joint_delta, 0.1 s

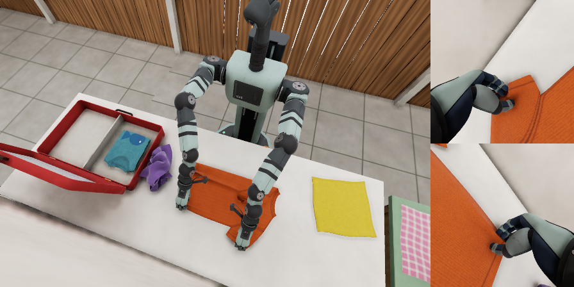R joints 105 3 42 57 34 -5 -28, 683 -72 13, 0 1 -100, 99 10 0, 20, tips 12 23 104, 18 55 105, 3 56 105, -10 55 102. L joints 100 9 36 40 32 -15 -31, 730 215 14, 1 0 -100, -99 -10 -1, 20, tips 13 -22 104, 18 -56 105, 3 -54 105, -11 -54 102. Torso joints 635. Base. Camera 872 166 1082, -44 -20 -87, -41 91 0

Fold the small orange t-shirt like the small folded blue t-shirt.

R502505501516501508504493t500503500i500494500m500496500r500495500 L505506503519502509502494t500497500i500504500m500505500r500505500 B500500500
